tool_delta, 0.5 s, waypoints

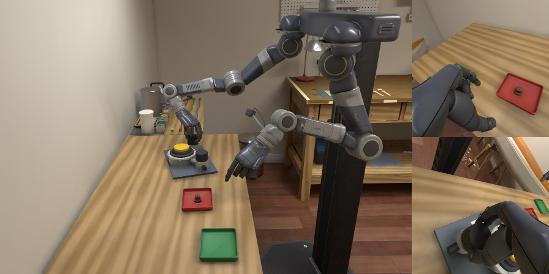R -79 613 1447, 0 100 0, 77 0 -64, 47, tips 15 13 124, 24 76 126, 6 75 126, -10 40 66, -21 39 60. L 82 549 986, -38 88 29, 61 0 80, 47, tips 16 -4 124, 16 -89 126, 6 -43 74, -10 -40 65, -21 -39 59. Base. Camera 692, -1 39 92, 100 3 0

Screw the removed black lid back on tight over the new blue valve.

R501499501500500605482t502526496i499486498m500488496r500500495l501500497 L501500500t500500500i500501500m499500500r500500500l500500499 B500500500
